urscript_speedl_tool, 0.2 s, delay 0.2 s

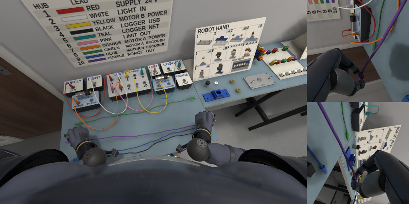R 268 567 187, 78 59 20, -23 -3 97, 1, tips 15 36 124, 16 58 126, 7 45 63, -10 42 56, -22 42 51. L -352 565 98, -79 59 -12, 17 3 -98, 2, tips 14 -34 125, 16 -56 126, 6 -45 63, -10 -43 56, -22 -42 51. Base. Head 0 63. Camera 667, 0 89 45, 100 0 0

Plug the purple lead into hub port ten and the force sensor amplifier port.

speedl(in_tool([-0.009, 0.111, -0.044, 0.00, 0.63, -0.03]), a=5) # right
rq_move(255) # right
set_thumb([-0.005, -0.025, 0.010]) # right
set_index([-0.005, 0.030, 0.010]) # right
set_middle([0.000, 0.000, 0.000]) # right
set_ring([0.000, 0.000, 0.000]) # right
set_little([0.000, 0.000, 0.000]) # right
speedl(in_tool([0.083, -0.154, -0.129, 0.00, 0.66, -0.04]), a=5) # left
rq_move(255) # left
set_thumb([-0.001, -0.009, 0.001]) # left
set_index([0.005, 0.009, -0.005]) # left
set_middle([0.000, 0.000, 0.000]) # left
set_ring([0.000, 0.000, 0.000]) # left
set_little([0.000, 0.000, 0.000]) # left
set_base([0.000, 0.000, 0.00])
set_head([0.00, 0.00])
